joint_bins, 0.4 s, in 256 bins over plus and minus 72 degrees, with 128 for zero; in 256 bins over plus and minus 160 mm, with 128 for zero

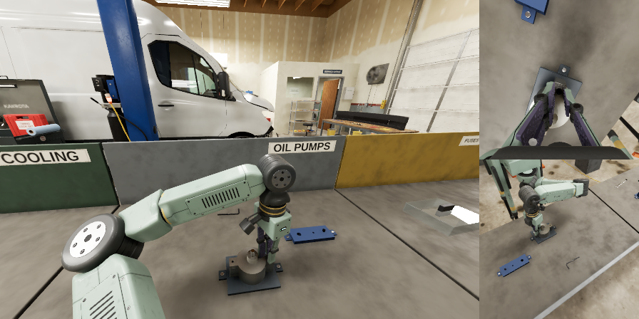R joints -38 102 63 122 65 106 162, 549 -150 70, 0 0 -100, -95 -31 0, 15. Torso joints 575. Base. Camera 248 -16 465, 92 -16 -35, -17 -98 0

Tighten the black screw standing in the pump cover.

122 143 136 128 121 113 50 32 129 128 128 128
